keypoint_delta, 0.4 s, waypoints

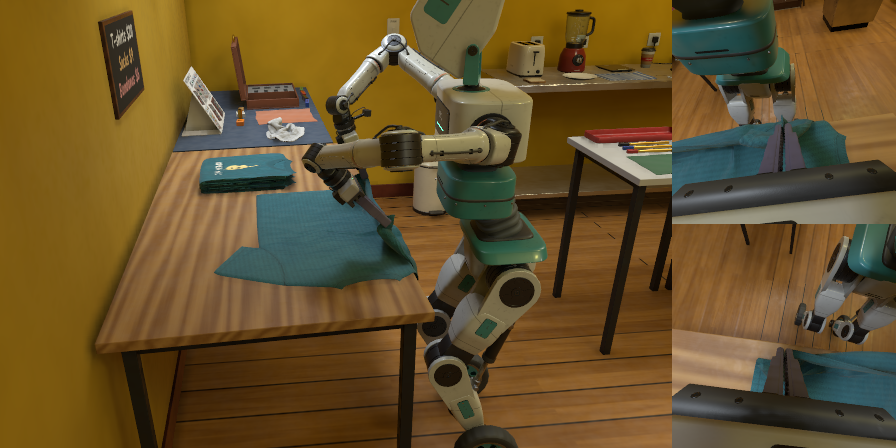R 84 655 1863, 34 94 5, 14 0 -99, 4. L 121 628 1410, 69 72 9, 14 0 -99, 5. Base. Camera 734, -1 41 91, 100 2 0

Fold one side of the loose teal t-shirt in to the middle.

R520500501500500495499500504 L519499500502501495500501504 B520500500
